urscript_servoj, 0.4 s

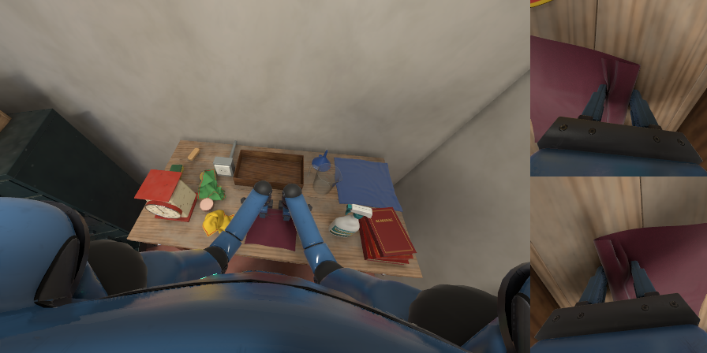R joints -23 8 83 0 -92 -67, 455 -60 14, -1 0 -100, -100 0 1, 44. L joints -23 8 83 0 -92 -67, 455 60 14, 0 0 -100, 100 0 0, 44. Torso joints 816. Base. Camera 101 8 870, 55 7 -83, 12 -99 0
servoj([-0.3932, 0.1443, 1.4509, 0.0000, -1.6005, -1.1744]) # right
rq_move(134) # right
servoj([-0.3939, 0.1445, 1.4510, -0.0021, -1.5996, -1.1765]) # left
rq_move(135) # left
set_torso([0.816])
set_base([0.000, 0.000, 0.0000])

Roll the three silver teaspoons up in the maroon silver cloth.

servoj([-0.3954, 0.1158, 1.5661, -0.0002, -1.6867, -1.1722]) # right
servoj([-0.3951, 0.1137, 1.5682, -0.0023, -1.6854, -1.1755]) # left
